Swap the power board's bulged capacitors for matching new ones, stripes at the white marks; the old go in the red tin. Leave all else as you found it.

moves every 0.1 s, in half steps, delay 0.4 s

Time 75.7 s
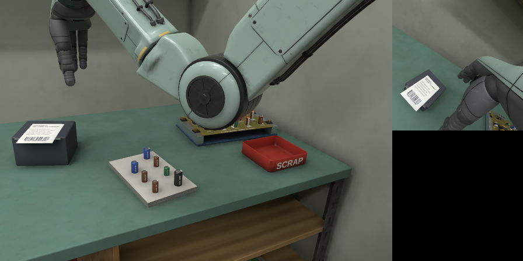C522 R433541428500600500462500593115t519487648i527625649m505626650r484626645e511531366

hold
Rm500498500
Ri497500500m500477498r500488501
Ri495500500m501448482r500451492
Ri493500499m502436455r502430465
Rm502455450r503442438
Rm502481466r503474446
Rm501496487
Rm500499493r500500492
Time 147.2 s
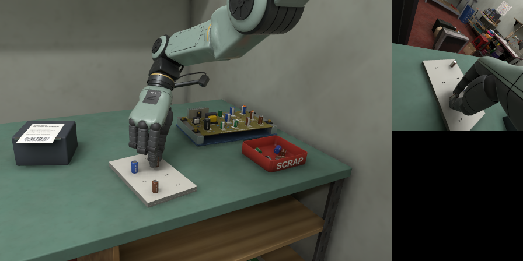C522 R481590425499600496472496404000t520542650i521571651m508552589r487548580e528501392

R500458500500508500500m500500496r500500497
R499446502500518500500m500500496r500500497
R500442500500526500500t502513496m500500496r500501497
R506446507500534500500
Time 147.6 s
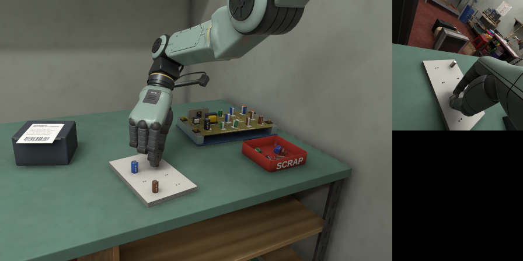C522 R481588425499600496472496404000t519544648i521570650m508553586r487549576e529502391

R517454518497546501500m500500496r500501497
R525466529497556501500
R532482539500558500500m500501497r500501497
R536494545500558500500
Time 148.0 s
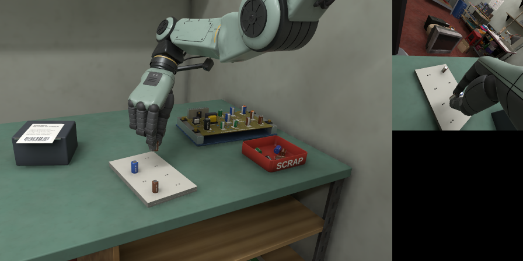C522 R481577425498600497458496409000t519544649i521570650m508553581r487549572e535509384

R538498546500558500500
R537500547500558500500m500500499r500501499
R537500547500558500500
R539500548502558501500
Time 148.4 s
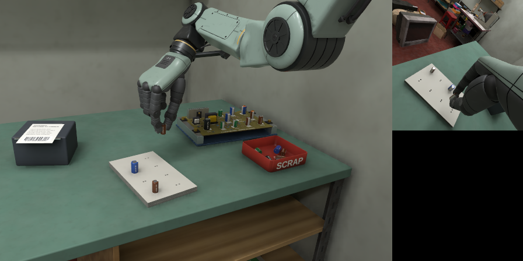C522 R486570433497600497425496434000t519544649i521570650m508554577r487550568e545514380

R539500548502558501500
R537500547502558501500
R537500547503558499500
R539502548501556498500
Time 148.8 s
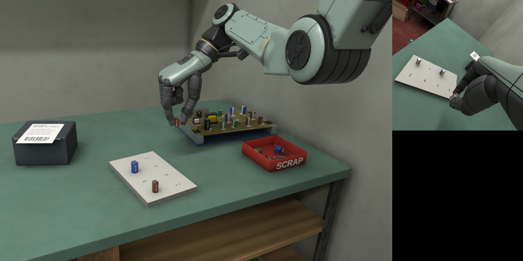C522 R495570443496600498404496474000t519544649i521570650m508554576r487551567e553518375

R539502546501556498500
R537500547503558499500
R537500547503558499500
R537500547503558499500
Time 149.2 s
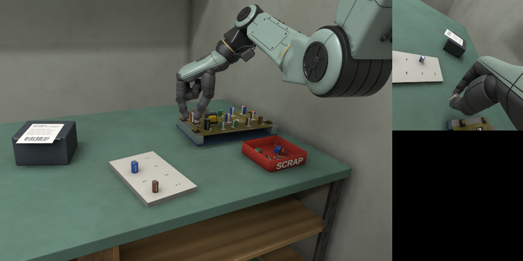C522 R503570454496600500402496518000t519544649i521570650m508554576r487551567e557520370

R537500547503558499500
R537502547503558499500
R537502547501556498500
R537500547501556498500
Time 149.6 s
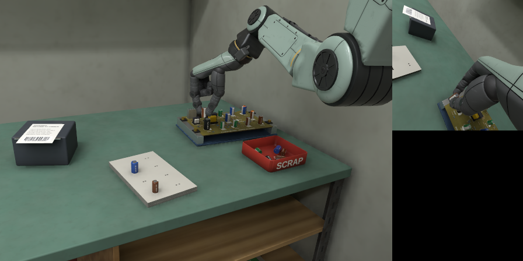C522 R512570464496600502419496558000t519544649i521570650m508554576r487551567e559522366

R536500549502558496500
R536500549502558496500
R536500549503558499500
R537500547501558498500
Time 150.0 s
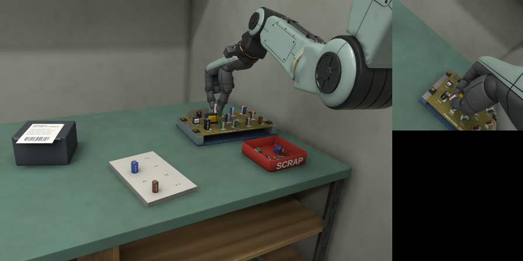C522 R520570475497600503451496587000t519544649i521570650m508554576r487551567e558522366

R535502547502558496500
R534504548502558496500
R533508546502556496500
R529508540501550498500
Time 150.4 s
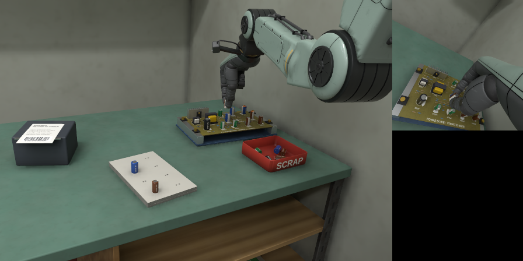C522 R529570485498600504494496600000t519544649i521570650m508554576r487551567e556520371

R522508531501538498500
R514506519502524496500
hold
hold
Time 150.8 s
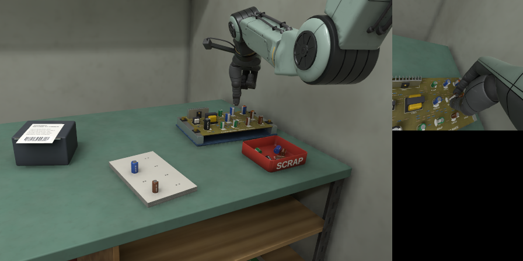C522 R537572496500600504536496593000t519544649i521570650m508554576r487551567e552515382

hold
hold
R502514501498502499500
R502530501498506499500
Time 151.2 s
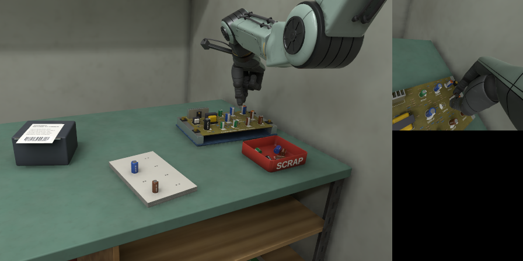C522 R539573499502600504550495586000t519544649i521570650m508554576r487551567e551512385

R502542501
R501544498502502501500
R501536498502502501500
R501524498
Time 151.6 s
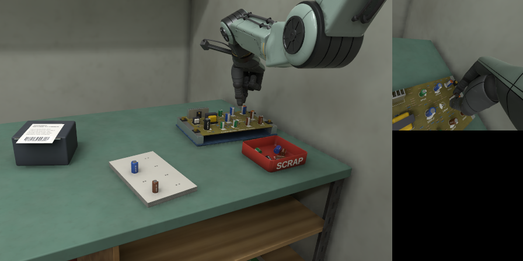C522 R540575499503600504551496586000t519544649i521570650m508554576r487551567e550512386

R500514500500500500500
R500512500
R500508500t503513496
hold
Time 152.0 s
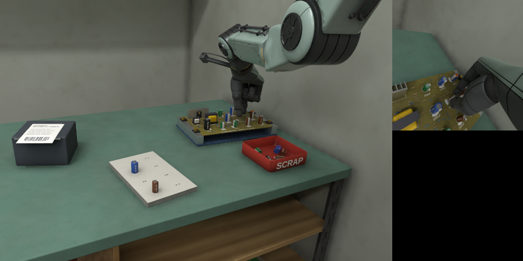C522 R540583499502600504553495585000t519544649i521570650m508554576r487551567e550511388

hold
hold
R500502500t501507498i501494498
Rt500501500i500500501
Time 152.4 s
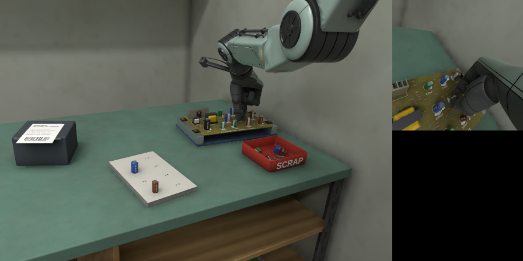C522 R540585499502600504553495585000t520544649i521570650m508554576r487551567e550511388

Rt500499500i500501500
hold
Rt500499500i500500499
R500500500i500501500
Rt500495500i499505500m500500501r500500501
R500494500t500493499i499507499m500500502r500498506
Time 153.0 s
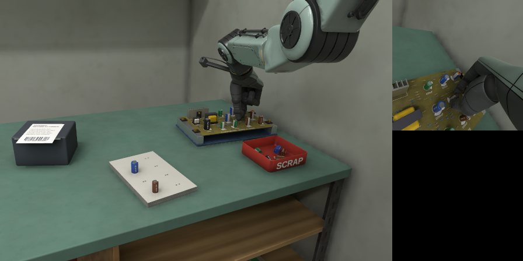C522 R540585499502600504553495585001t519542649i521572651m508554576r487551567e550511388

R500476500t500495500i499504500m500499508r500497508
R504456502t500498500i500501500m500499506r500497508
R523444512500502500500i500498500m500499509r500499506
R543448522m500500506r500500504
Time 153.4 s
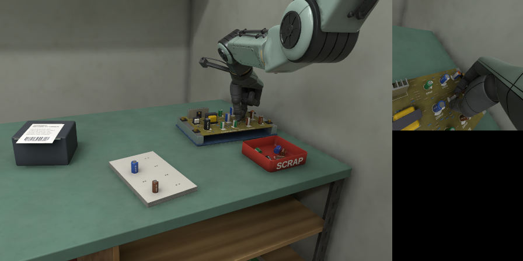C522 R540585499502600504553496585008t519538649i521576650m508554577r487551569e550511388

R547494523m500500506
R536546517498502499500
R520558508r500500501
R505542504
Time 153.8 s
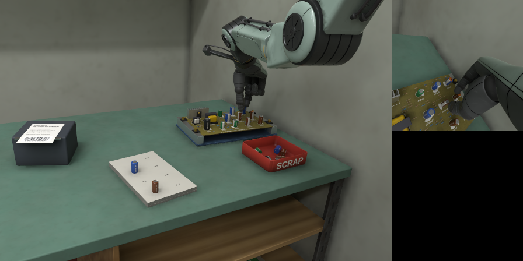C522 R545574501502600504554495584009t519536649i521576650m508552587r487548578e552511388

R500522500502500501500
R501506498
R501500498
hold
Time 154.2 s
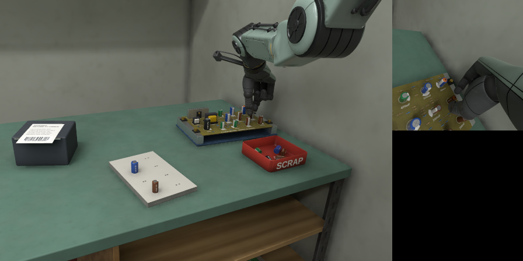C522 R550584504503600503554496584009t519536649i521576650m508552590r487548579e553509392

Rt500502500i500499500
R498502499t500506500i500495500
R500504500
Rt500505500i501495500
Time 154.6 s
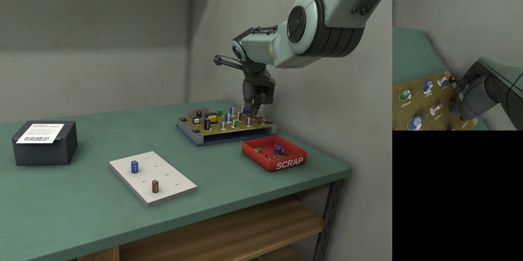C522 R550584504502600504554496584009t519536649i521576650m508552590r487548580e553509392

Rt500505500i501495500
Rt500501500i500499500
R500498500t501506498i501495498m500500499r500500499
R498482499t501510496i501490496m500499496r500500496
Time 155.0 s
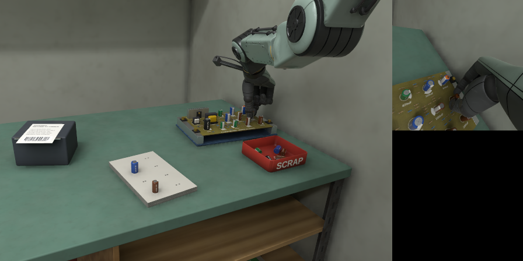C522 R550585504502600504554496584001t519541649i521572650m508552590r487548580e553509392

R499464497t501513496i502488496
R501450487500492500500t501512496m500500496r500500496
R503444476500486500500i502488496m500500496r500500497
R504448463500480500500m500500496r500500497
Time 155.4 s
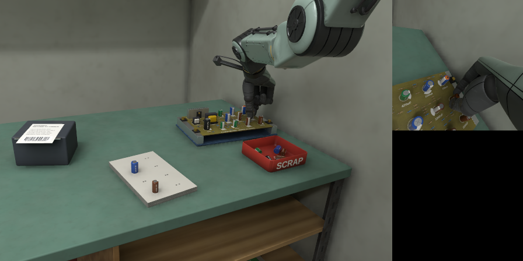C522 R550583504502600504554496584000t520543649i521570650m508552588r487548578e553509391

R506470444498468499500m500500496r500501497
R508488428498458499500
R508496417499452502500m500500496r500501497
R509498409499446502500
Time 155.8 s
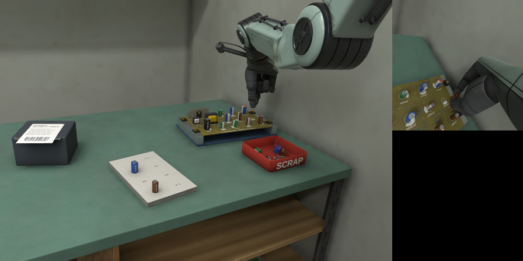C522 R550572499502600505546495589000t520544648i522570650m508552583r487548573e556514383

R511502405500444500500m500501497r500501497
R509502404500446500500
R508510406497446501500
R509528409497446501500m500501499r500501499
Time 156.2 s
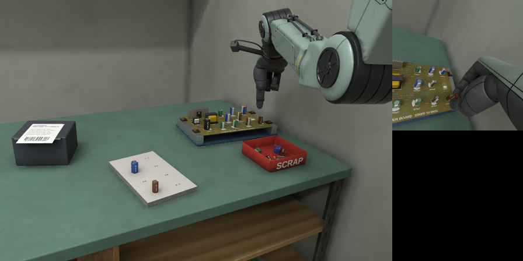C522 R552570481501600505512495599000t520544648i522570650m508552578r487550570e562523363

R507542425499456502500
R505548450499470502500
R504542474497484501500
R502522490
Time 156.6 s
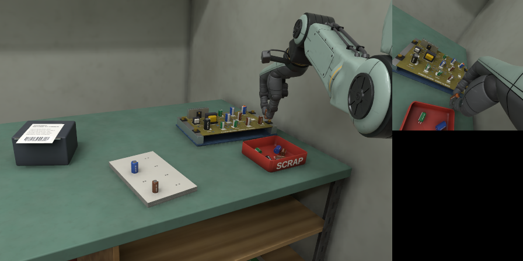C522 R554573460499600505471495596000t520544648i522570650m508553577r487551568e565526345

hold
hold
R501522498t501509497i502490497
R502542496t500503499i500496499
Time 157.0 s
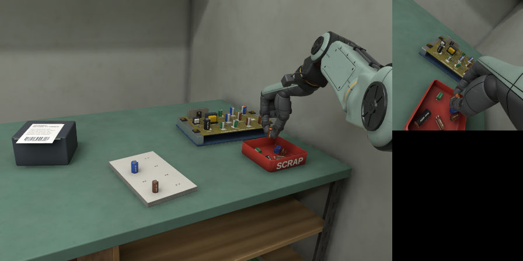C522 R554581453498600504457495590000t520544648i522570650m508554576r487551567e565527340

R502542496t500499500i500501500
R501530498
R500516500i500501500
Rt500499500i500501500
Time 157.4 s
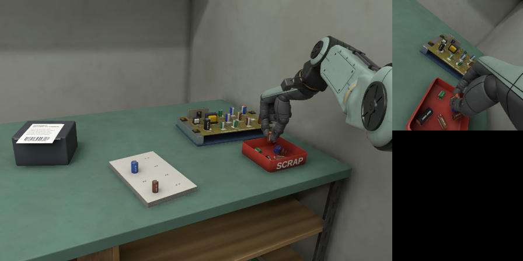C522 R554585452498600504457496590000t520543648i522570650m508554576r487551567e565527340

Rt500497500i499502500
R500496500t500496500i499504500
R500478500t500496500i499503500m500500502r500499502
R497458497500498500500m500498505r500499506
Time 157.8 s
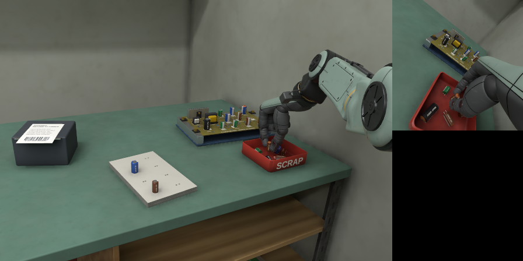C522 R554589452498600504458496590002t520542648i521572650m508554576r487551567e565527340

R486438488500494500500m500497507r500497508
R469430476500488500500m500499508r500498508
R448452459500478500500r500499506
R428480443500470500500m499502504
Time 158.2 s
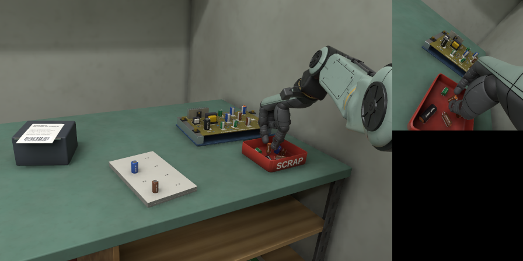C522 R554584452498600504457496590008t519537648i521576650m508553578r487550570e565527339

R420496437499466502500m499500503r500500502
R420500437497464501500m500500503
R420502437497466501500m500500502
R418502436499466502500
